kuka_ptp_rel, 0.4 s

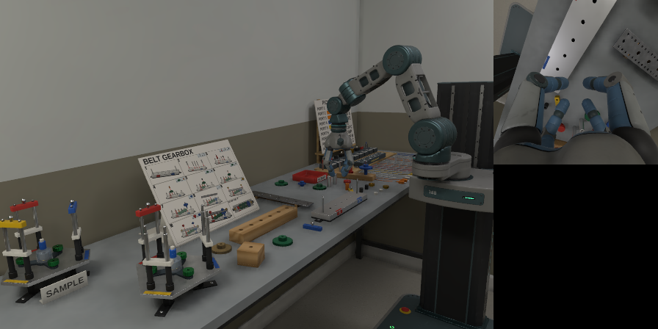R joints 5 92 18 111 0 51 5, 180 -370 123, 0 0 -100, -21 -98 0, 42, tips 0 -30 157, 31 0 157, 0 31 157, -30 0 157. Torso joints 585. Base. Camera 1524 355 492, -72 -65 -22, -66 75 -4

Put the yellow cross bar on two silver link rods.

PTP_REL {A1 -0.03, A2 -0.05, A3 0.02, A4 -0.01, A5 0.04, A6 -0.01, A7 0.05}
GRIP(42.3)
SET_base({forward -77.1, left 0.0, turn_left 0.00})
